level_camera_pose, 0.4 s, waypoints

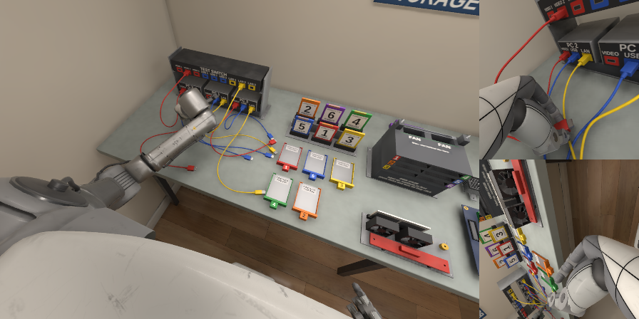R 275 547 9, -43 -32 85, 22 87 44, 9, tips 16 33 135, 16 68 135, 7 47 80, -11 44 71. L -199 610 630, 7 99 14, 71 5 -70, 4, tips 16 -37 134, 17 -66 136, 7 -48 67, -11 -46 60. Base. Head 22 55. Camera 637, 0 82 57, 100 0 0
R569637252457468585522587544009t500500500i500500500m500500500r500500500 L450653407507599514571505430004t500500500i500500500m500500500r500500500 B500500500 E500500

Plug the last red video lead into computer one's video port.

Rt500500499 L451655408507599514570505429000t505459478i509543476r500501500
